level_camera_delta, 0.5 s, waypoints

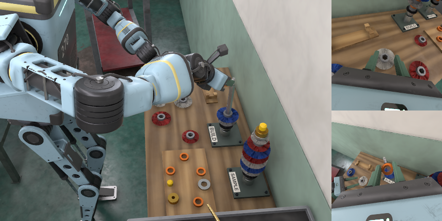R 178 663 811, 61 61 50, 63 0 -77, 32. L 42 912 1050, 66 62 -43, -54 -1 -84, 43. Base. Camera 971, -1 70 71, 100 2 0

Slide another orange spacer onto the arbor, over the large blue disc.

R530495525500500499468 L500501501500500500500 B499500500
